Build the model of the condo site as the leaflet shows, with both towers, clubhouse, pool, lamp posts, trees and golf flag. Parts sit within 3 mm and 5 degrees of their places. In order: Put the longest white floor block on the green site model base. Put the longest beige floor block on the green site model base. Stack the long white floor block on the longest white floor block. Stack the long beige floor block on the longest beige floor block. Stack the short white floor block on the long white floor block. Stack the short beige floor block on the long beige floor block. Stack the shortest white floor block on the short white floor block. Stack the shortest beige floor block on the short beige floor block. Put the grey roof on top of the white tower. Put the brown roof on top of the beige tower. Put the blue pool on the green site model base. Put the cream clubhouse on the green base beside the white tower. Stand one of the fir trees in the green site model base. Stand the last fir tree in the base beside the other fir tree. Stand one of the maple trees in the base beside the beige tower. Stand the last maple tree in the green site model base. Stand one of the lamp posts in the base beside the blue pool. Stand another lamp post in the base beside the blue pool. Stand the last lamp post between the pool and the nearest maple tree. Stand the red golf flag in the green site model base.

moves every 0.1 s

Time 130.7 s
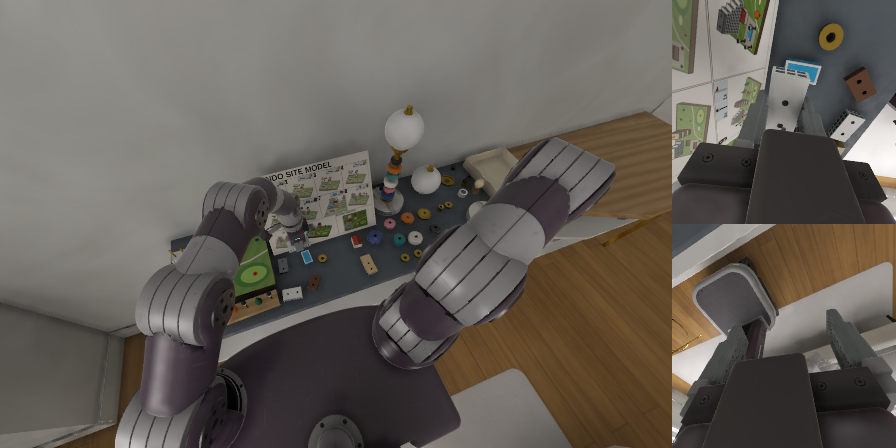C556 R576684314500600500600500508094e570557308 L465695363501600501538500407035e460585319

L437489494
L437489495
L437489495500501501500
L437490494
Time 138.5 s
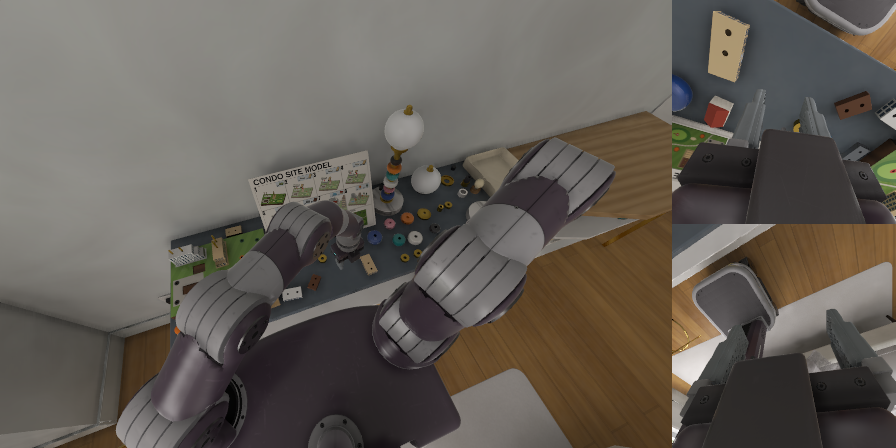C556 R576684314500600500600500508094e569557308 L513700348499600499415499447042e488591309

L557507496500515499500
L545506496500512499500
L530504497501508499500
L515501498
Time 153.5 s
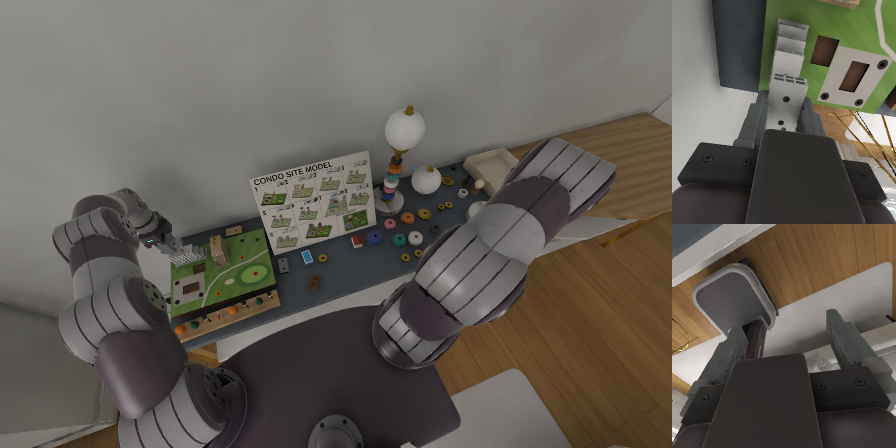C556 R577684314500600500600500508094e571557309 L366685355500600500534500406035e402591308

hold
L500502500499500500500
L501505501499501499500
L501506500
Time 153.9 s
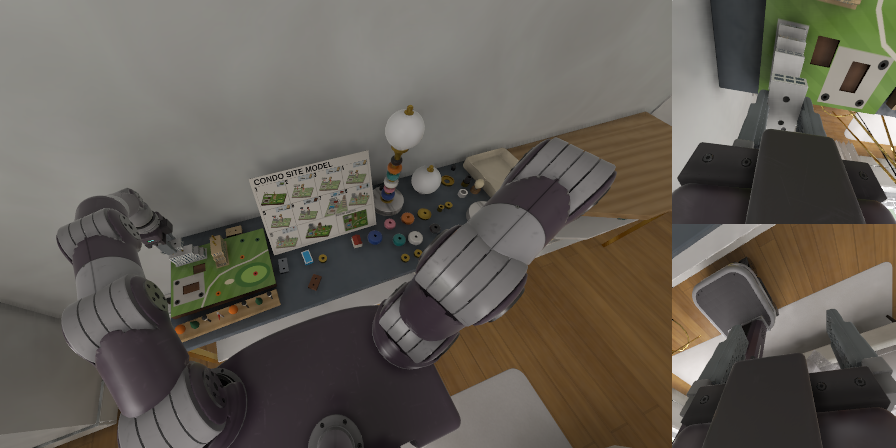C556 R577684314500600500600500508094e571557309 L366687355500600499534499406035e402593309

L500504500
L500503499
L500504499
L500506499
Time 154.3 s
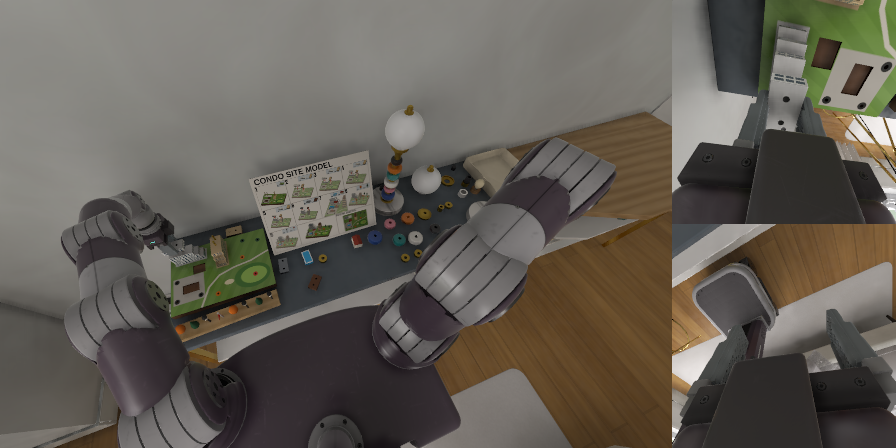C556 R576684314500600500600500508094e571557309 L366689355500600499533499406035e401595309

L500508499
L500510499
L500511499
L501509499
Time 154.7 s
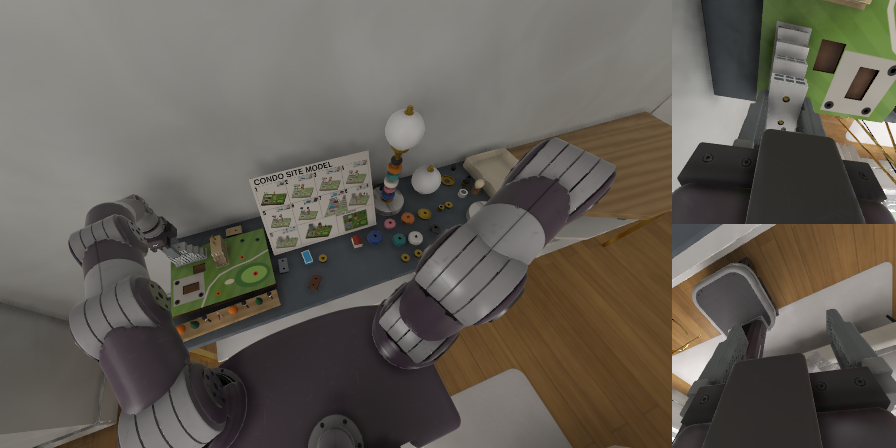C556 R576684314500600500600500508094e571557308 L366693355501600499533499406035e401599309

L500505500
hold
L501500499
hold
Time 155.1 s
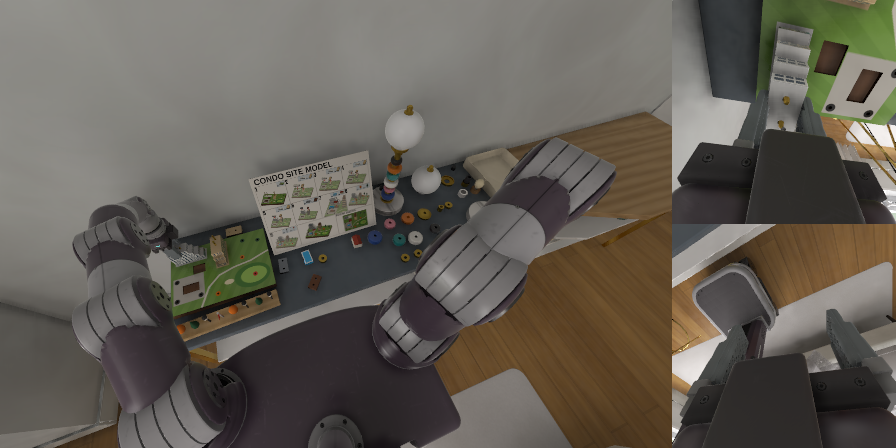C556 R576684314500600500600500508094e570557309 L366695355500600499534499406035e401600310

hold
L500500499500500500510
L500500499500500500507
hold
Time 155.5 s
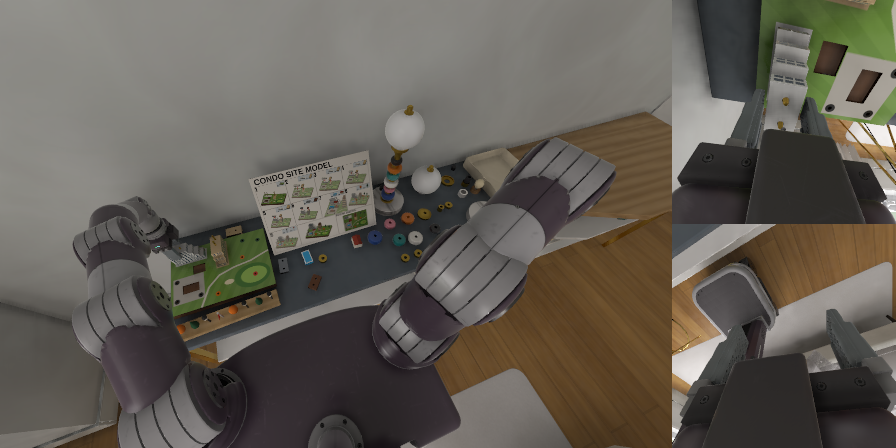C556 R576684314500600500600500508094e570557309 L366695355500600499533499406045e401600310

hold
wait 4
L501499499
hold
hold
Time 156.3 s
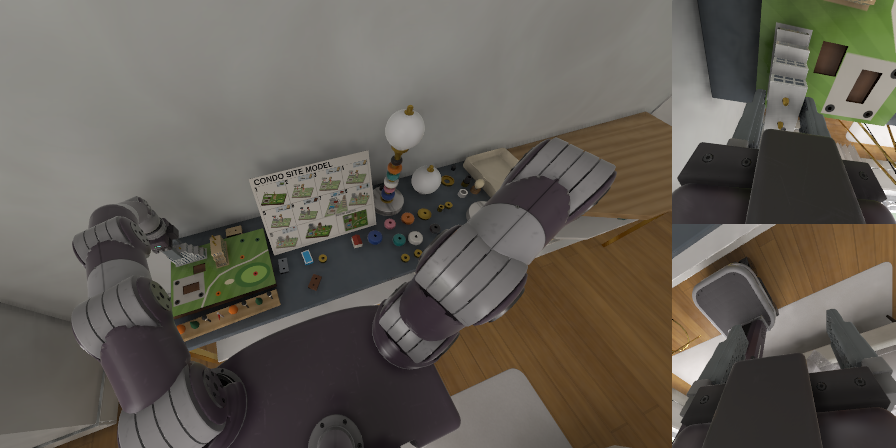C556 R576684314500600500600500508094e571557308 L366695355500600499533499406042e401600310

hold
L500490499
L501481500500499500500
L507473504501492499500
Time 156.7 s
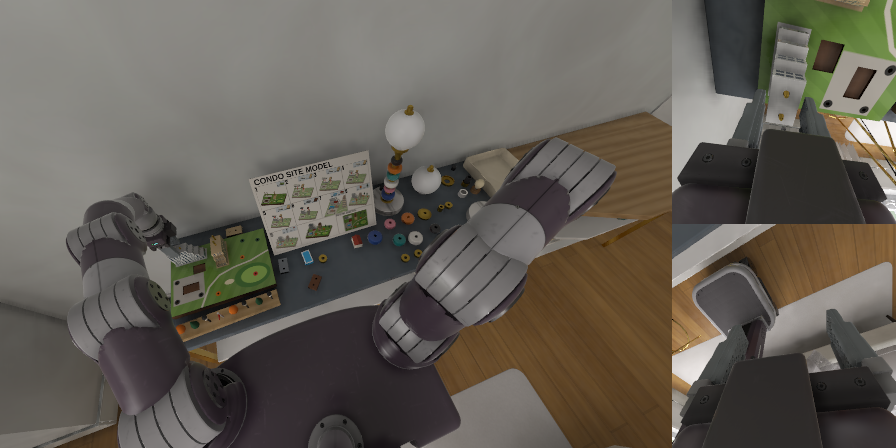C556 R577684314500600500600500508094e571557308 L367690355500600499535499407042e402597309

L514471510501484498524
L524481519502473496500
L531495527503463495500
L535503531504459495500
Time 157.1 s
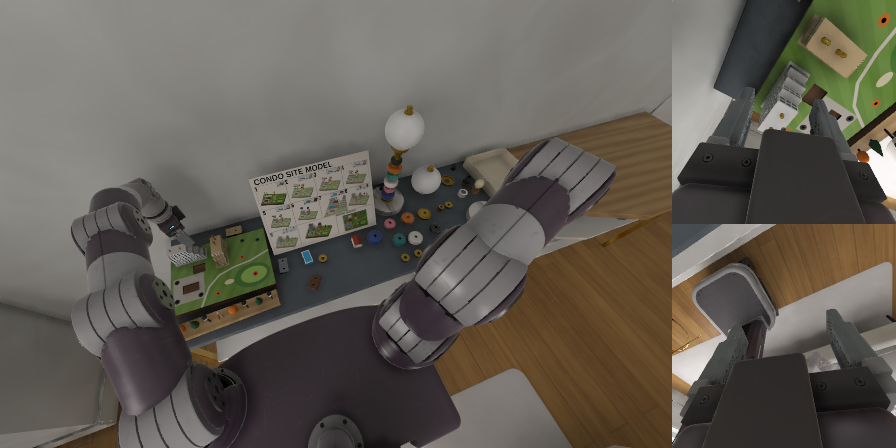C556 R576684314500600500600500508094e570557309 L377684365505600504573499431066e406592312

L535505531505458496500
L534511530506458497500
L534517530507458498500
L533528530507458499500
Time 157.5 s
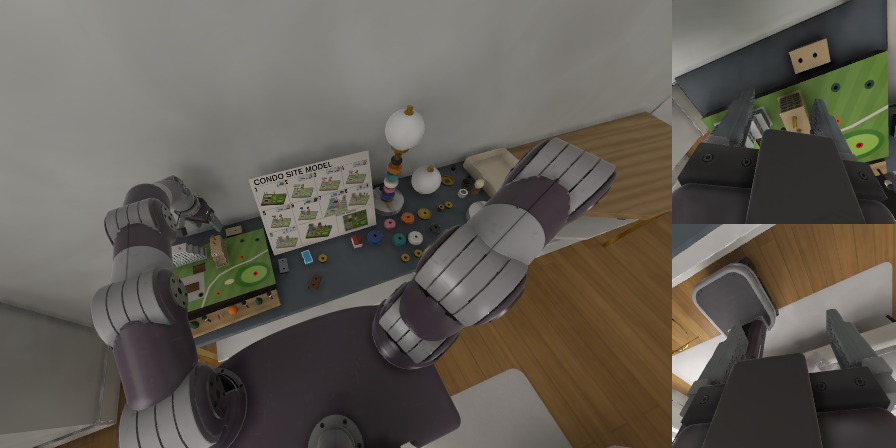C556 R576684314500600500600500508094e570557308 L392690379502599514599500488066e414595317

L531535529506460499500
L524531523505468500500
L516522515504478500500
L508511507503489500500
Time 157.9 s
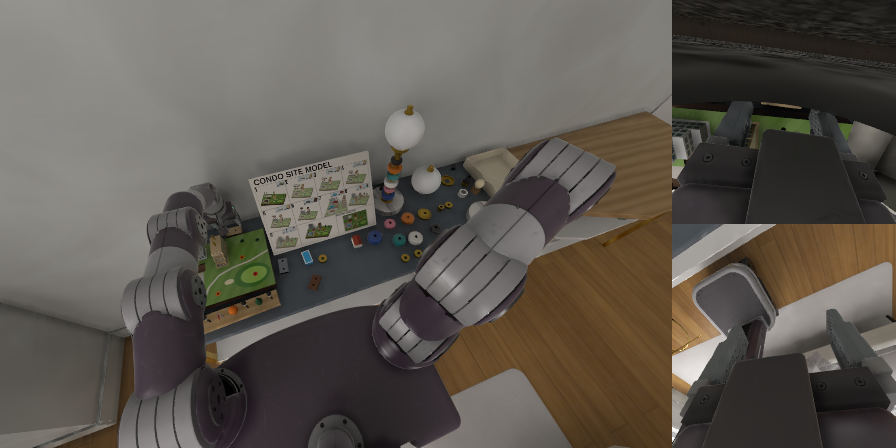C556 R576684314500600500600500508094e570557308 L401702387494598519596500530066e423607321

hold
hold
hold
hold
hold
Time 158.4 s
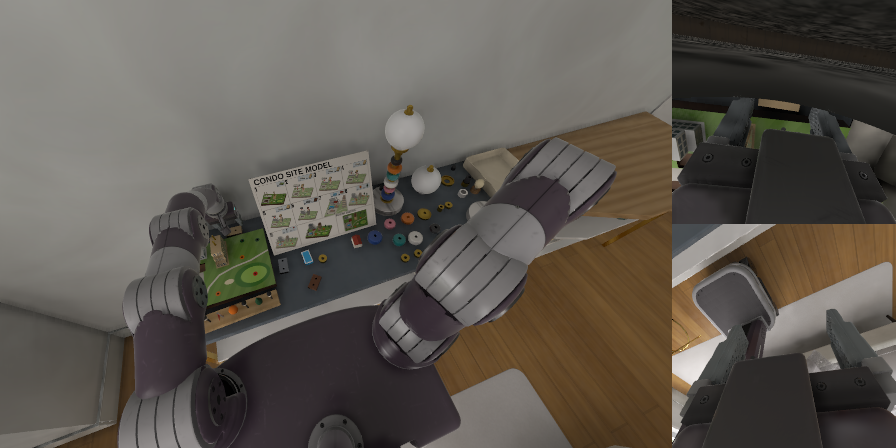C556 R576684314500600500600500508094e570557308 L401702388494598520595500530066e423608322

L499508499
L498517499
L498520499
L499519499
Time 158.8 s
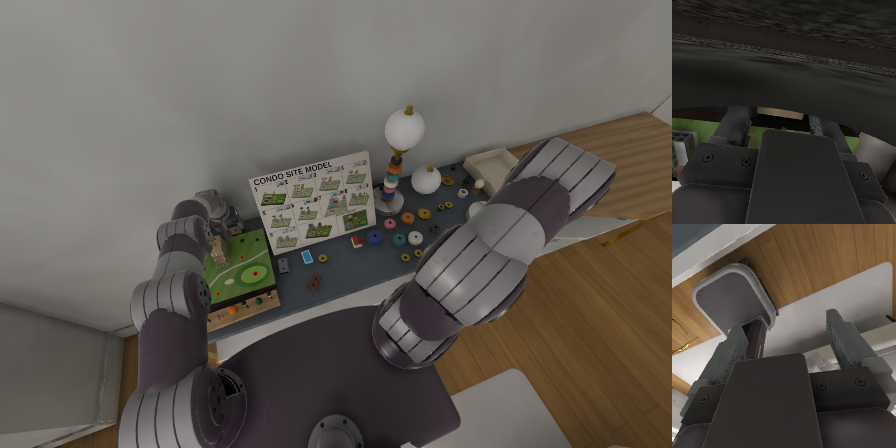C556 R576684314500600500600500508094e570557308 L401709388494598519595500530066e423614321

L500516499501499501500
L500511499
L500506500
L499503499
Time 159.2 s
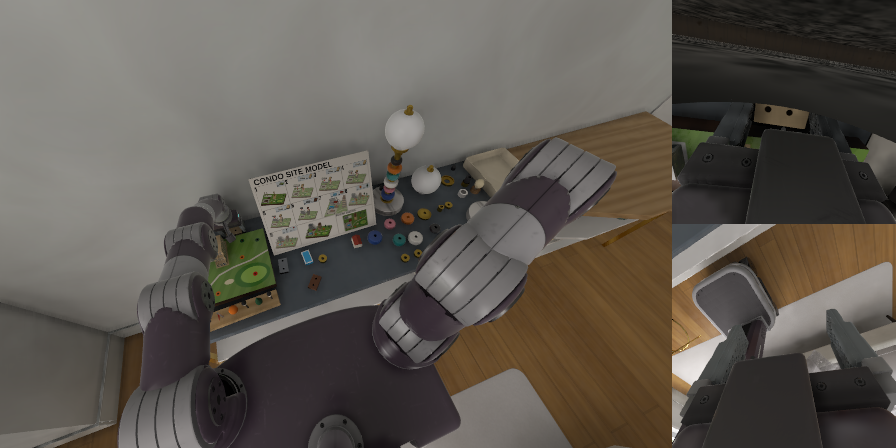C556 R576684314500600500600500508094e570557308 L401714388493598520595500531066e423620321

hold
L500499499
hold
L500499499
L500499499500500500460
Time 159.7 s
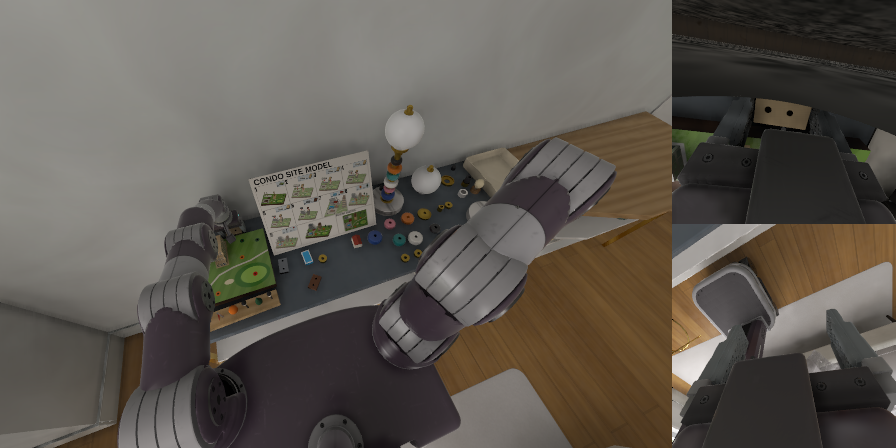C556 R576684314500600500600500508094e570557308 L401714388493598520595500531066e423621321

L500499499500500500460
L500499499500500500460
L499499499500500500490
L499498499500500500490
L500493499500500500490
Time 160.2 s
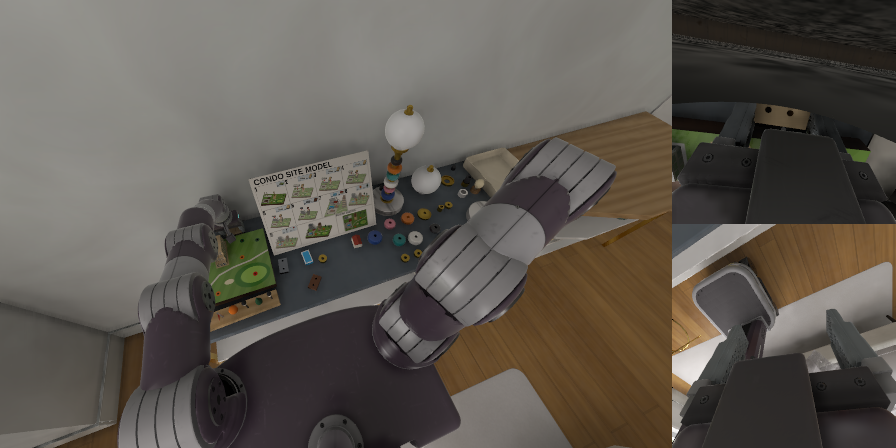C556 R576684314500600500600500508094e570557308 L400714388493598520595500531059e423621321

L500487499
L500477498500502500500
L499468496500505500500
L499463490500516500500
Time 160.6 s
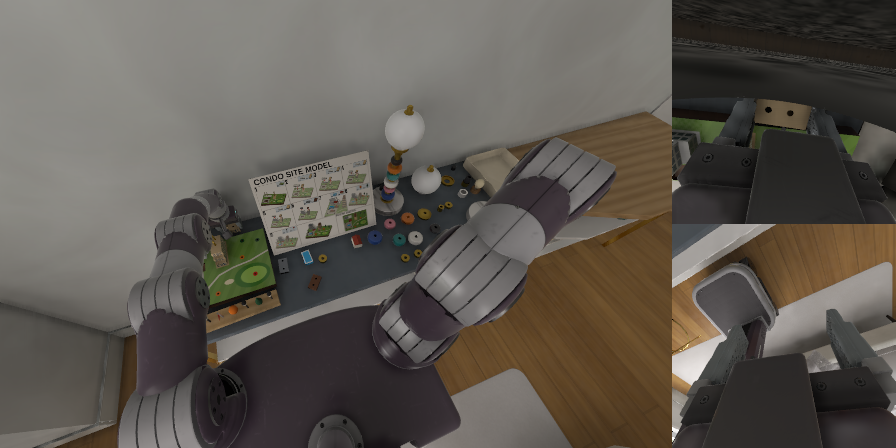C556 R576684314500600500600500508094e570557308 L400705388493598520596501528059e423610321

L498463484499528500500
L496466480499535500500
L495471479499538500500
L496474479499539500500
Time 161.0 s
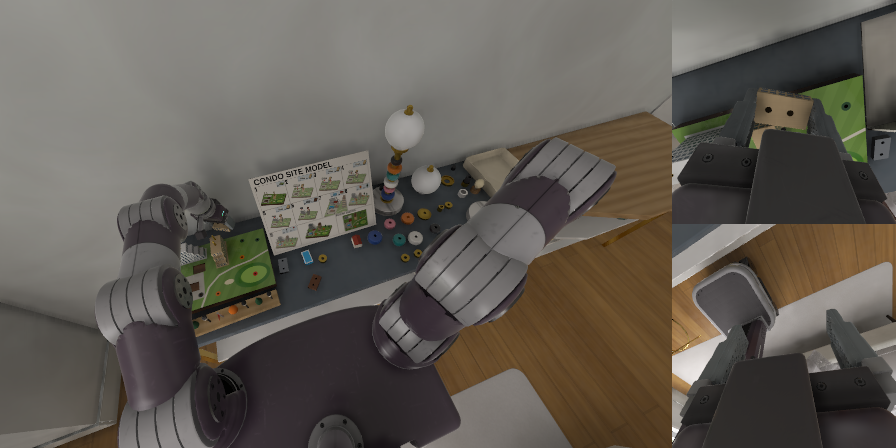C556 R576684314500600500600500508094e570557308 L399691381503598521598501480059e419593317

L497477479499539500500
L496485478499539500500
L496493478499539500500
L496498478499538500500
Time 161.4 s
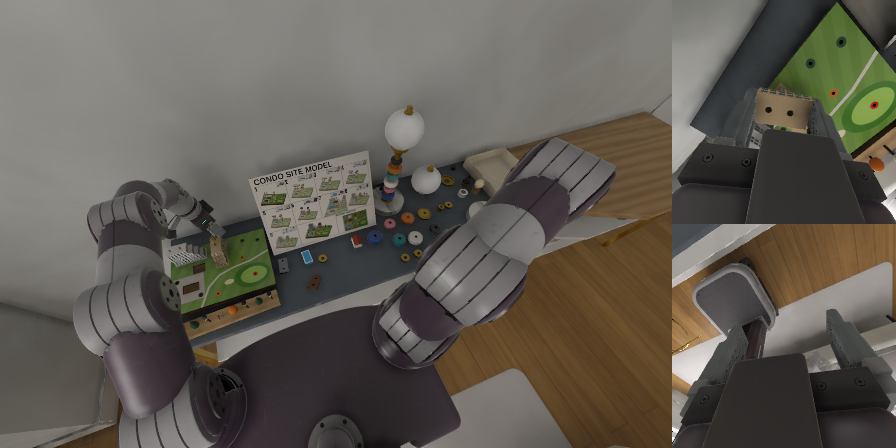C556 R576684314500600500600500508094e570557309 L398685372514598515571501429059e415587314

L496499479499535500500
L497499483500527500500
L498499489500518500500
L499499494500509500500
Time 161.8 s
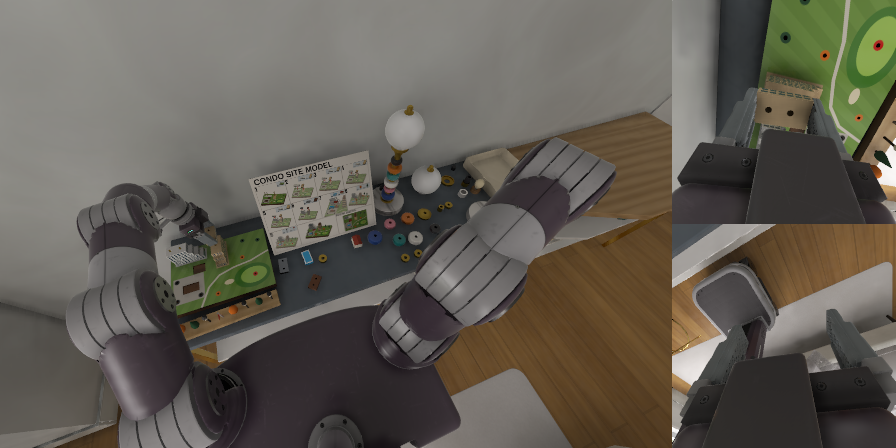C556 R576684314500600500600500508094e570557309 L397685365519598508536500407059e412587312

L499499498500503500500
L500499499
hold
L500500499
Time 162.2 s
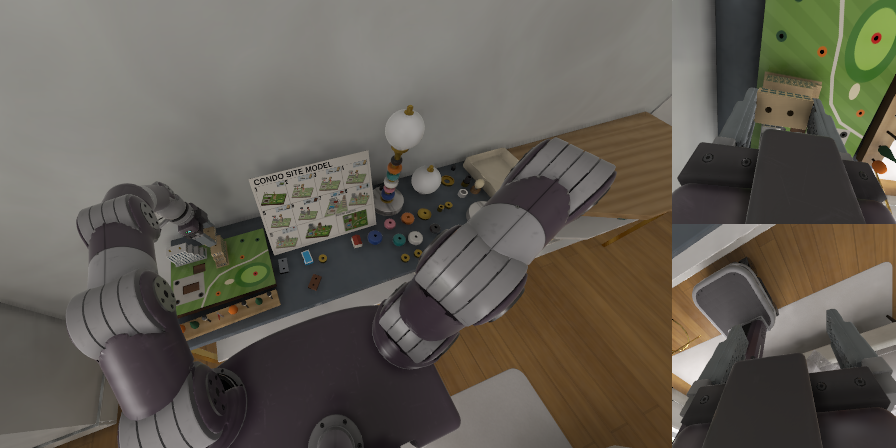C556 R576684314500600500600500508094e570557308 L397685365520598507534500406059e412587312

L499502499499500499500
L499505499
L499505500500500499500
L500504499
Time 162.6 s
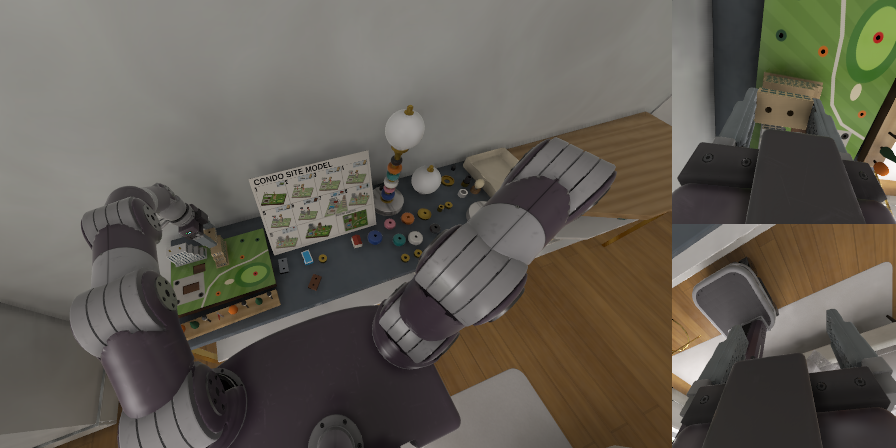C556 R576684314500600500600500508094e570557308 L396687365521598506534499406059e412589312

L500503499
L500504499
L500506499
L500509499
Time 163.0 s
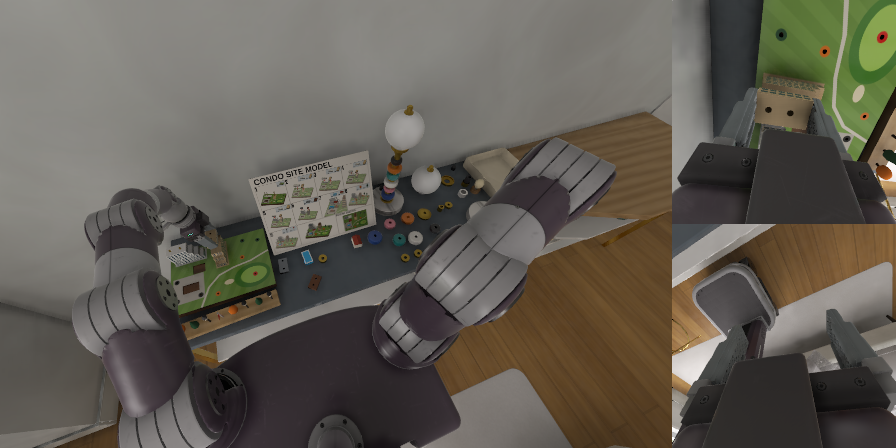C556 R576684314500600500600500508094e570557308 L396689365521598506534499406059e411591313

L500511499
L500511499
L500508499
L500504499
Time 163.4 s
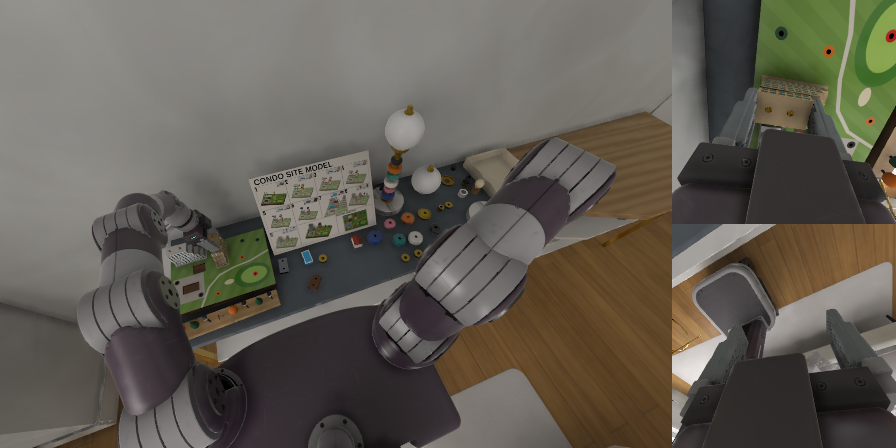C556 R576684314500600500600500508094e570557308 L396694365521598506534499406059e411595313

L500501499
L500500499
hold
hold
L500499499500500500510
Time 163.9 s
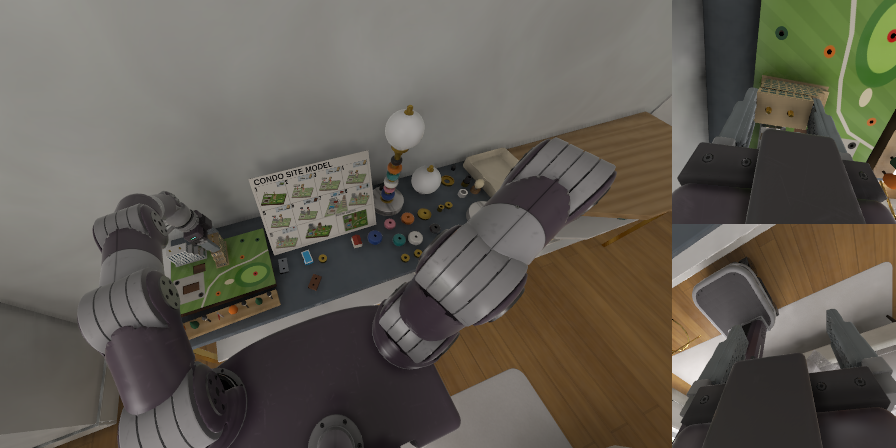C556 R576684314500600500600500508094e570557308 L396694365521598506534499406062e411595314

L500499499500500500507
hold
hold
hold
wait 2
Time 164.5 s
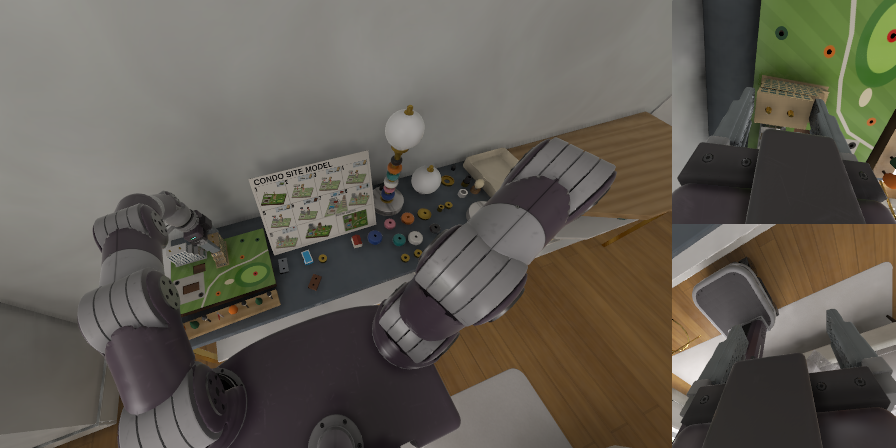C556 R576684314500600500600500508094e570557308 L396694365521598506534499406066e411595314

hold
hold
L500491499
L501481499500499500500
L508472498500494501500
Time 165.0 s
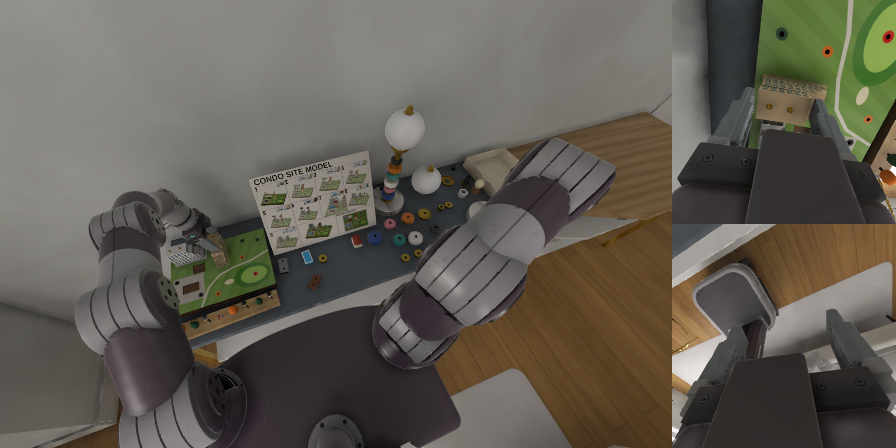C556 R576684314500600500600500508094e571557308 L396690365521598507534499406066e411592313

L518471496499487501500
L534486494498475503500
L548506491497464504472
L554518489496459504500
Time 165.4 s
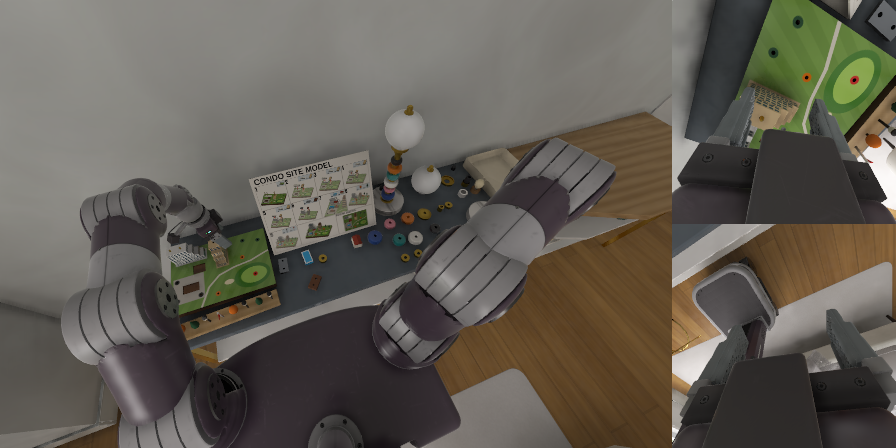C556 R576684314500600500600500508094e570557309 L410685363513599510565499424064e421579312

L554521489495459503500
L555522488495458502500
L555522488495458502500
L556522487494458501500
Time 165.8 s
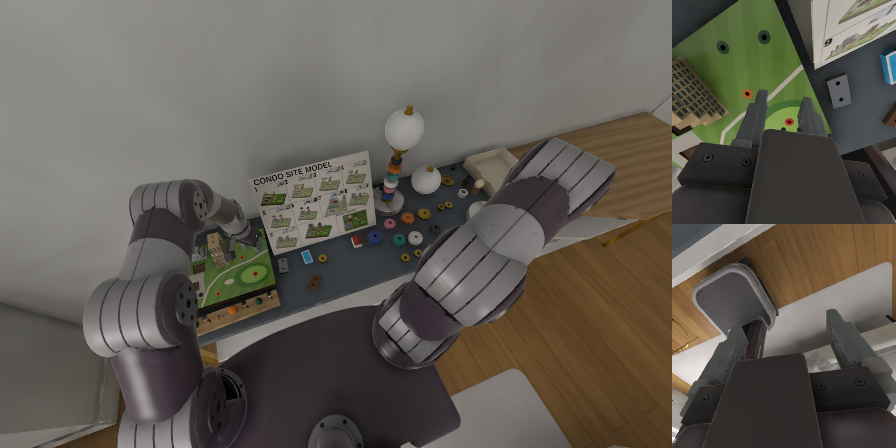C556 R576684314500600500600500508094e570557308 L434695358502600507597500476038e438580316

L553521487494460500500
L542516490496468499500
L528511492497478498500
L513505495498489498500
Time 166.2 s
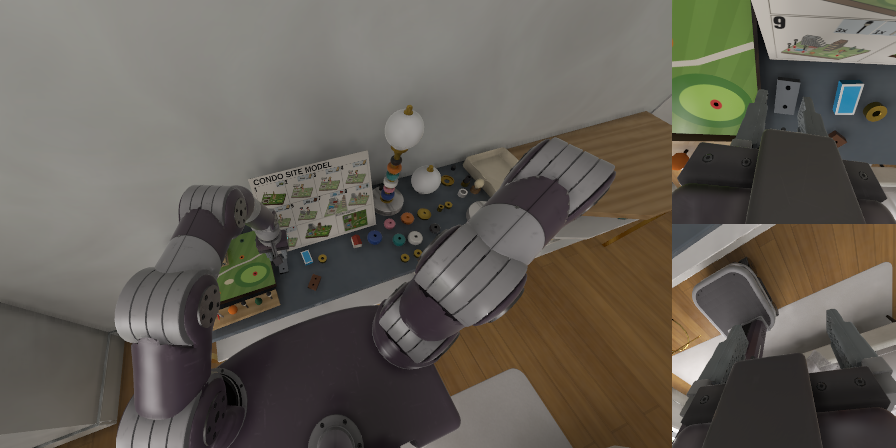C556 R576684314500600500600500508094e570557308 L452703354499600500597501523038e451585318

L503501498
hold
hold
hold
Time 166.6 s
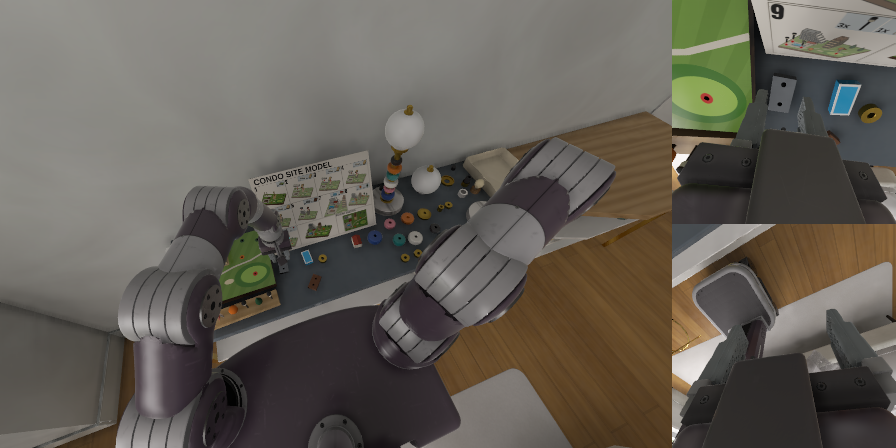C556 R576684314500600500600500508094e570557308 L453703354500600500597500526038e451586318

hold
L499508499
L498516498501500500500
L499519498
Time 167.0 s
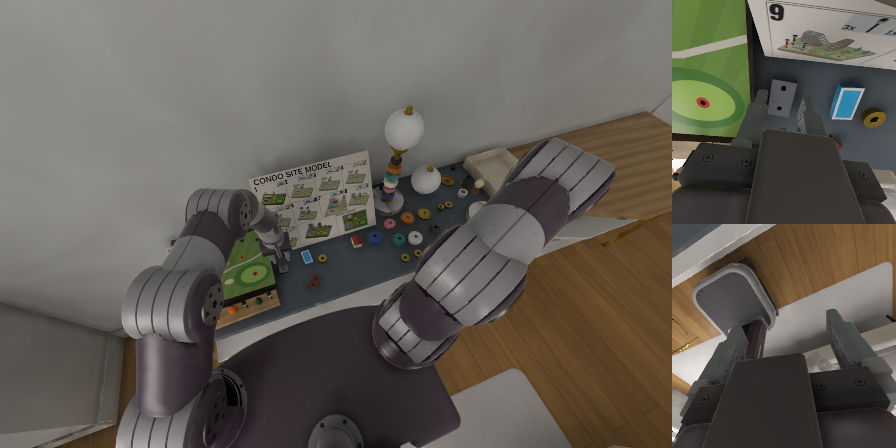C556 R576684314500600500600500508094e570557309 L453707354500600500597500526038e451589319

L499517499
L500514499
L500511498
L500507499
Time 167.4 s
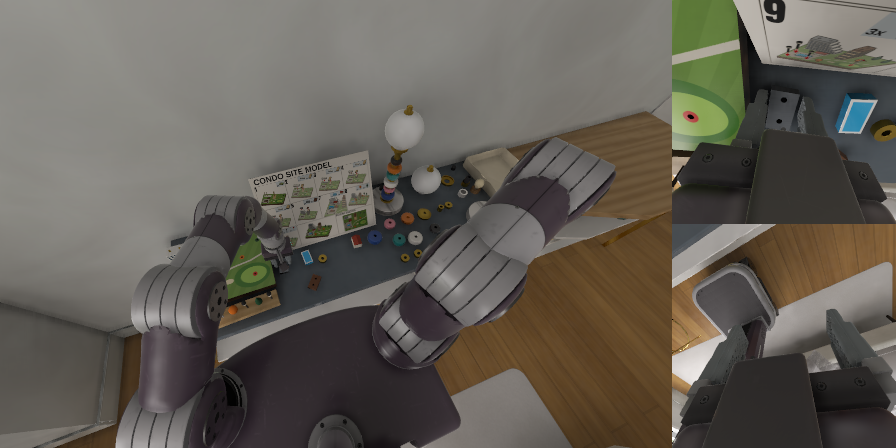C556 R576684314500600500600500508094e570557308 L453713354500600500597500526038e451595320

L499503499
hold
hold
hold
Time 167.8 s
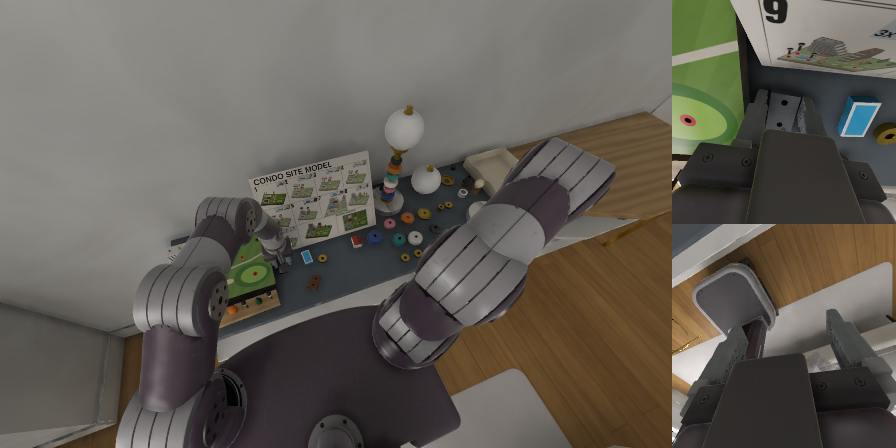C556 R576684314500600500600500508094e570557308 L453714354500600500597500526038e451596320

L500500499500500500462
hold
hold
hold
L499496499
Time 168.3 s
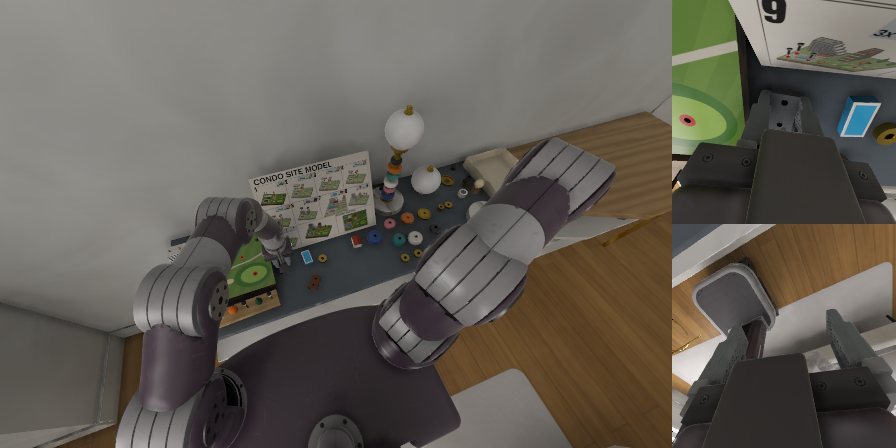C556 R576684314500600500600500508094e570557309 L453714354500600500597500526031e451596320

L499491499
L498481499
L496469499500502500500
L482465499500509500500
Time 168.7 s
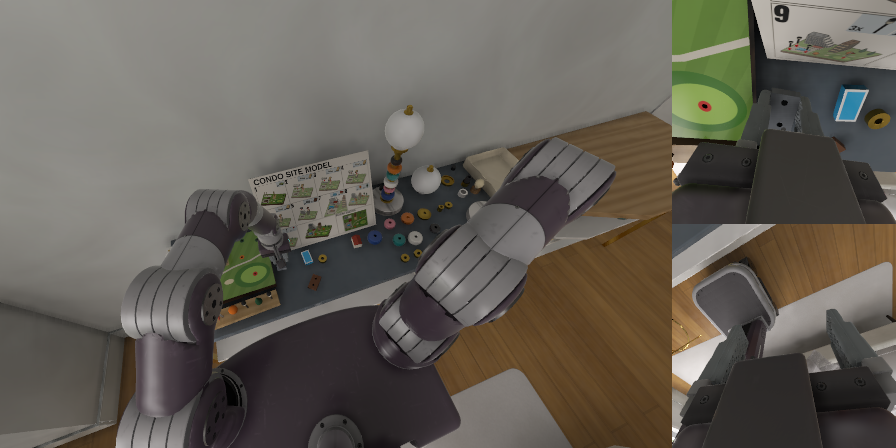C556 R576684314500600500600500508094e570557308 L451705354500600501597500523031e451589319

L461468500500519500500
L446473501499526501500
L440478501499529501500
L439480501500529501500
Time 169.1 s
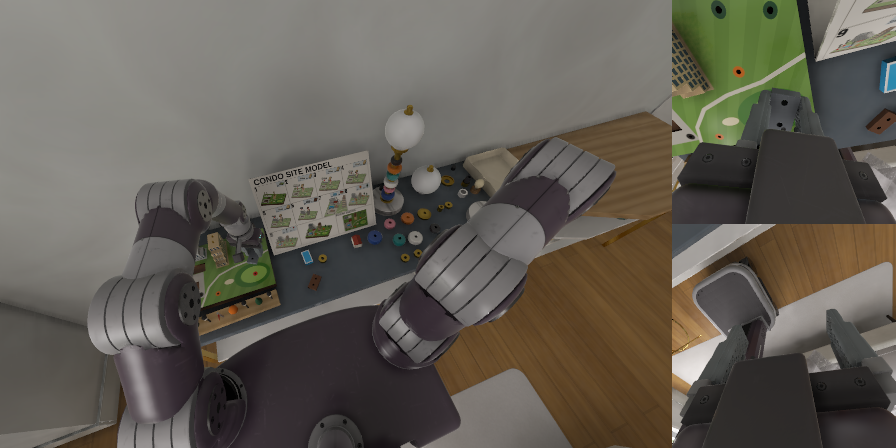C556 R576684314500600500600500508094e570557309 L429694354501600500599499484031e438580316

L439480501500530501500
L439480500500530502500
L438482501500530502500
L437487501500531501500
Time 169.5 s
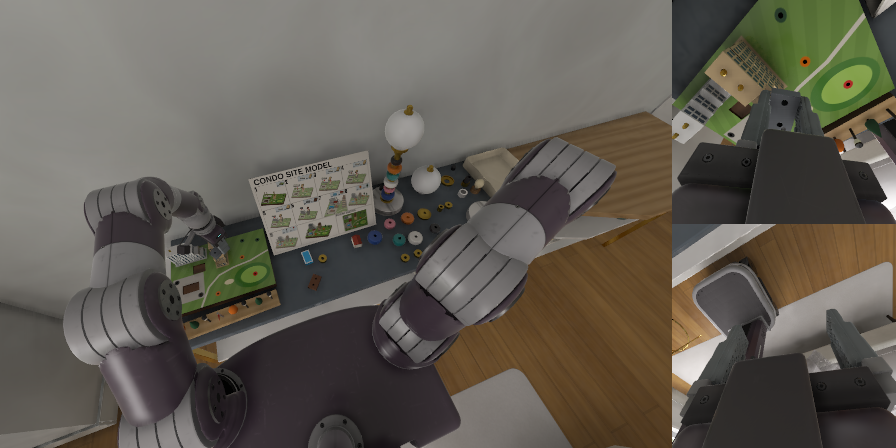C556 R576684314500600500600500508094e570557309 L403686355501600500582499443031e423577312

L436492501500532501500
L435496501500532501500
L436498500500531502500
L444499500501527502500
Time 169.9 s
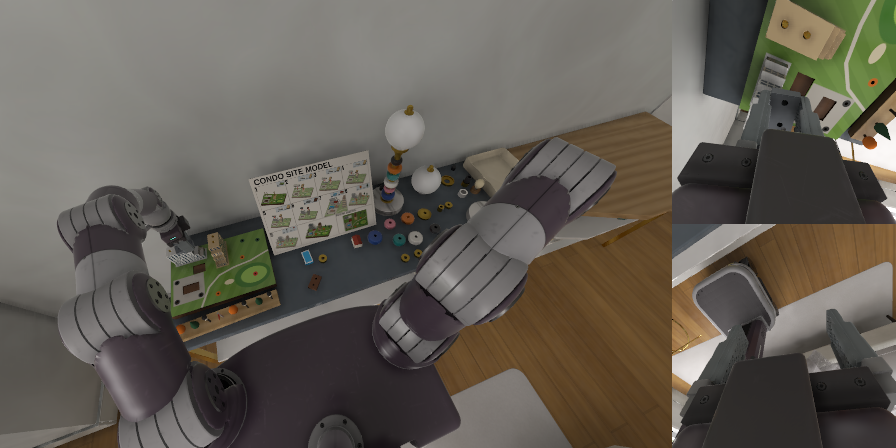C556 R576684314500600500600500508094e571557309 L377685355501600500548499412031e409584310

L459499500501520501500
L476499499500512501500
L490499499500505501500
hold
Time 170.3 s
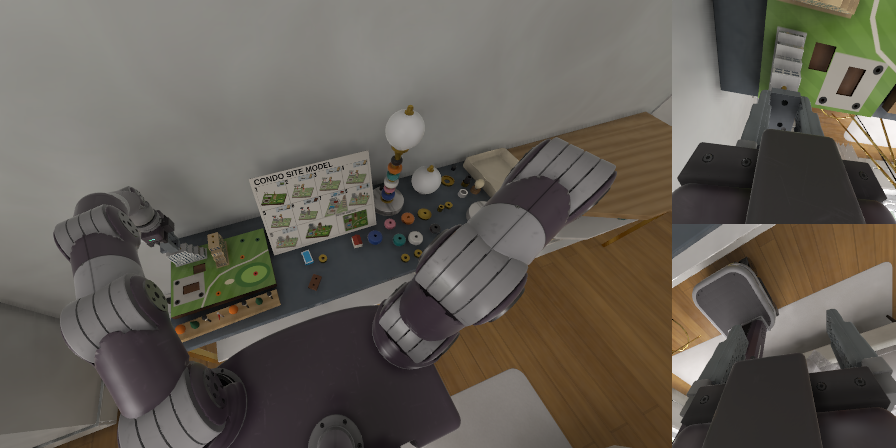C556 R577684314500600500600500508094e571557308 L368685356500600500534500406031e403590309

hold
hold
L500503500
L500506501499500500500
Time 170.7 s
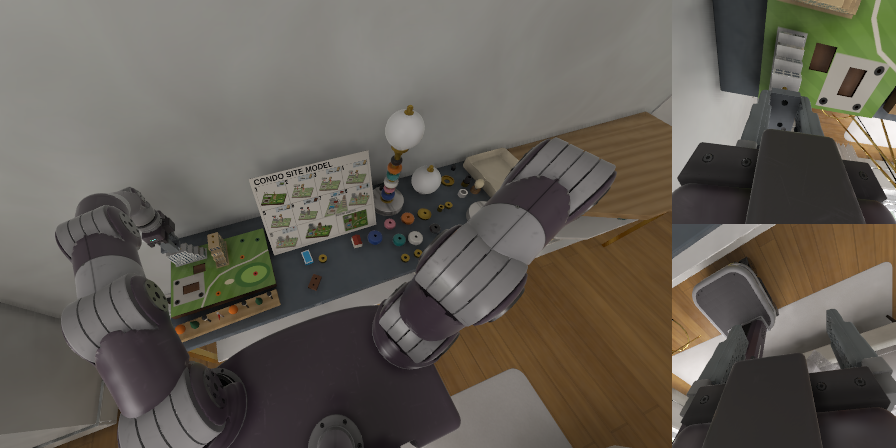C556 R576684314500600500600500508094e570557309 L368685356500600500535500406031e403591309

L500506500
L500504500
L500504499
L500503499
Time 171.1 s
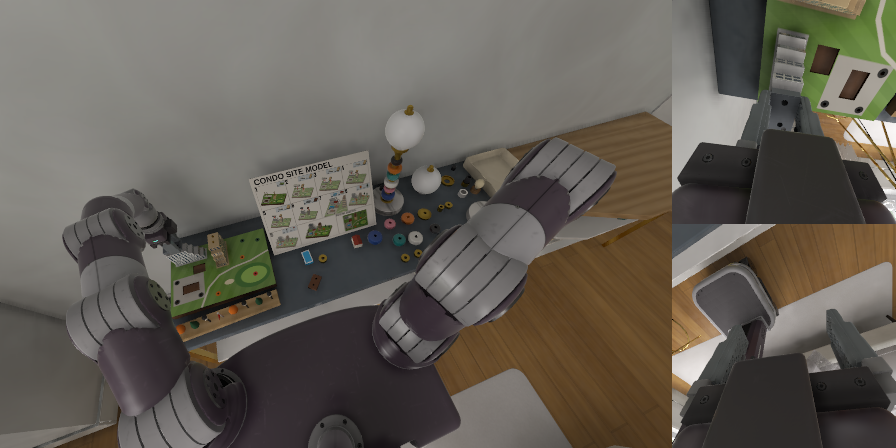C556 R576684314500600500600500508094e571557308 L368688356500600499535499406031e403594310

L500504499
L500505499
L500504499
hold
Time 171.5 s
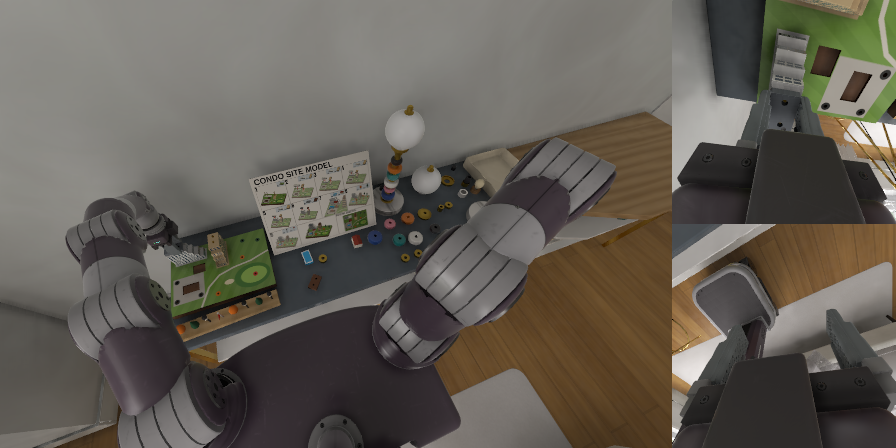C556 R576684314500600500600500508094e570557309 L368690356500600499535499406031e402595310

hold
L500500499500500500510
L500500499500500500507
hold
hold
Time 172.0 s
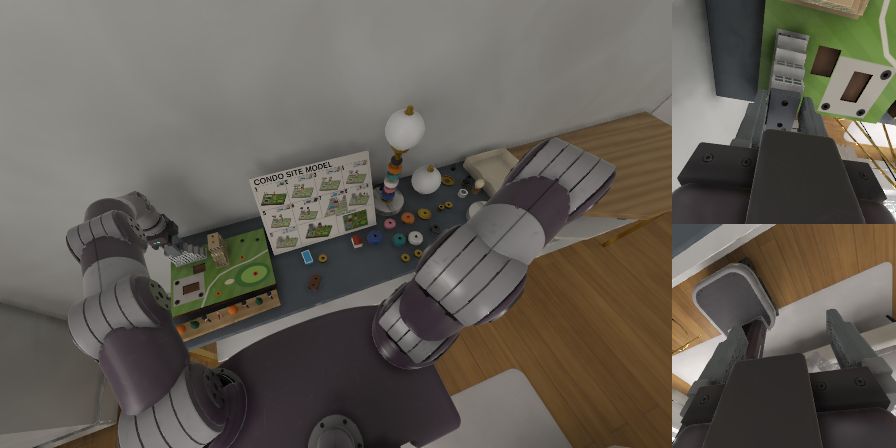C556 R577684314500600500600500508094e571557308 L368690356500600499535499406038e402595310

hold
hold
L500491499
L503484499
L517486496500496500500
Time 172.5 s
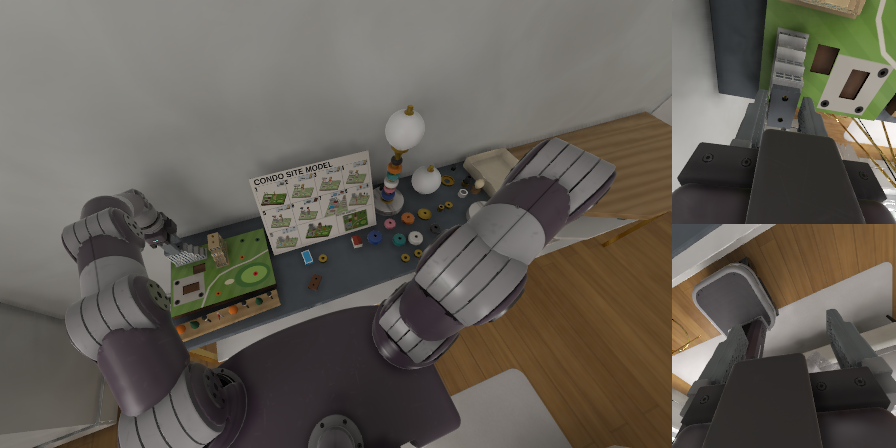C556 R577684314500600500600500508094e571557308 L368687356500600499535499406038e403592309

L534493493500492500500
L548499491500490500500
L557503490500488500500
L560506488500487499500
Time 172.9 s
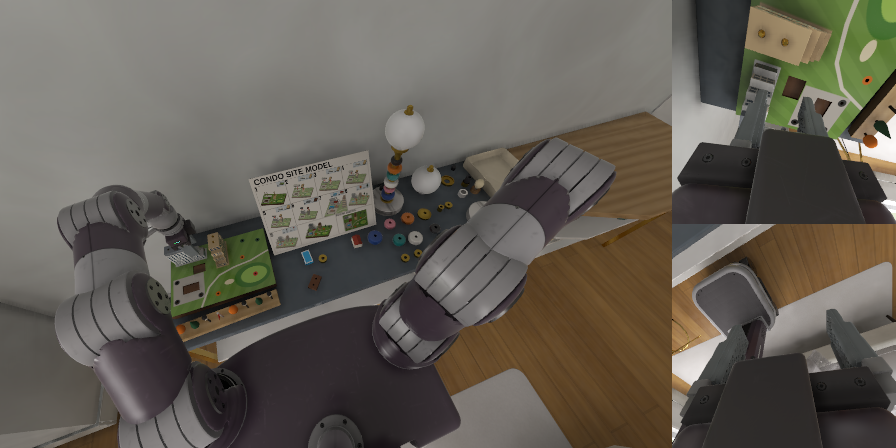C556 R576684314500600500600500508094e570557308 L387686353499600499548500412038e412581310

L559507488500487499500
L559508488500487499500
L560509489500487499500
L559510489500487499500
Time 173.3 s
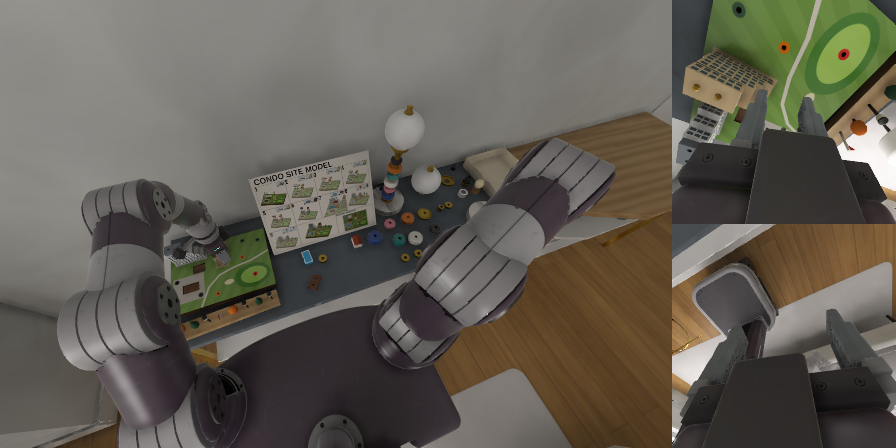C556 R576684314500600500600500508094e570557308 L413690348499600500564500423038e426575311

L559511488500487499500
L560511488500488499500
L560511488500488499500
L559511488500487499500
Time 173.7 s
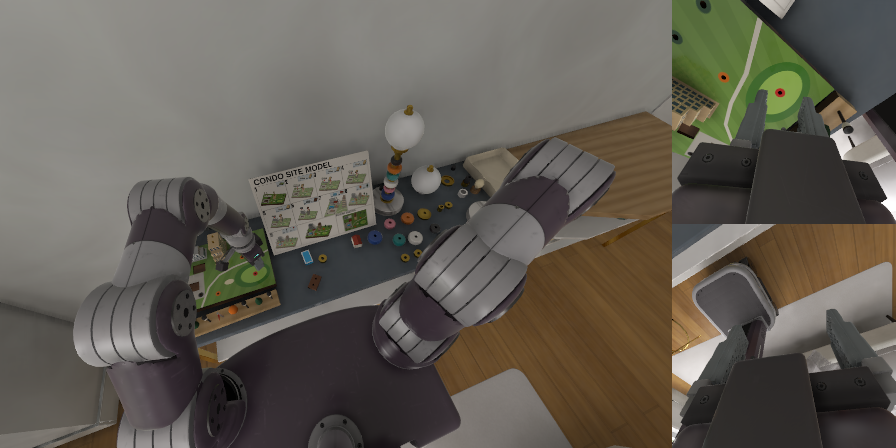C556 R576684314500600500600500508094e570557308 L438695344499600500577501437038e442575313

L559511489500487499500
L560511488500487498500
L560510488500487498500
L559510489500487499500
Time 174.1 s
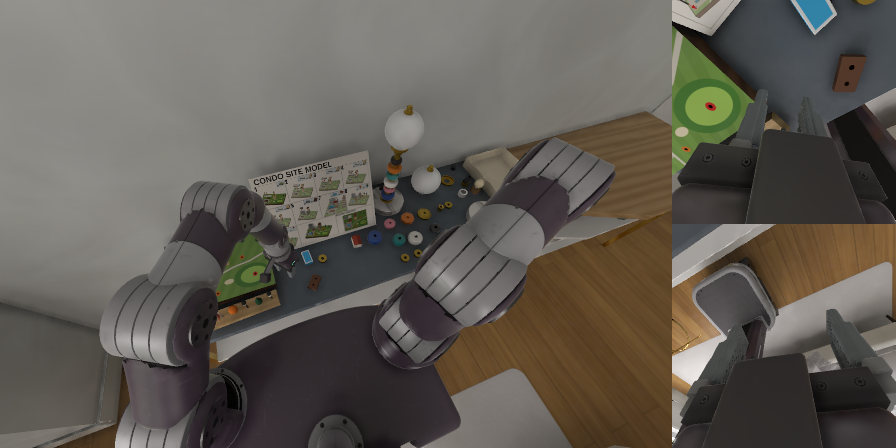C556 R576684314500600500600500508094e570557308 L463700339499600500588501453038e459578312

L556510489500488499500
L544508491500491499500
L529505494500494499500
L515503496500497499500
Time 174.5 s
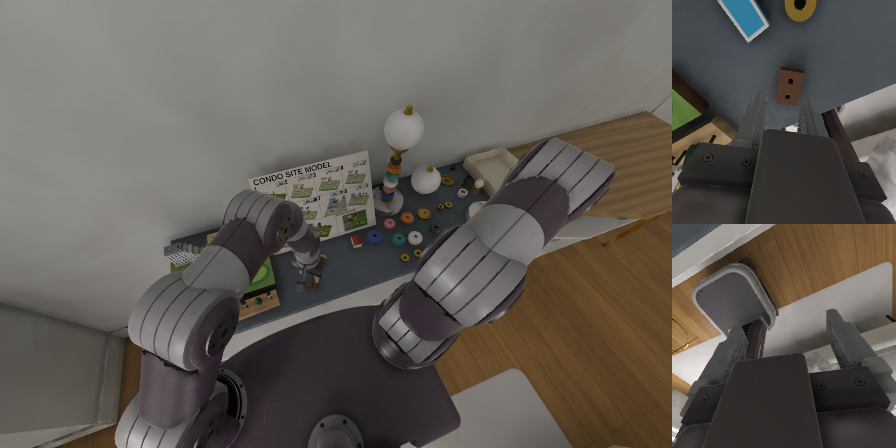C556 R576684314500600500600500508094e569557308 L481703336499600500594501466038e472582310

hold
hold
hold
hold
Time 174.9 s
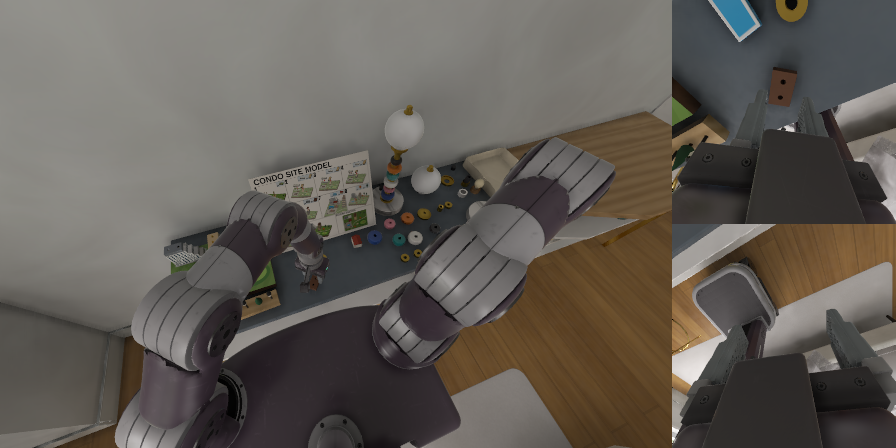C556 R576684314500600500600500508094e570557309 L483703336499600500594501467038e473582310

hold
L499499500
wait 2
L499500499
hold
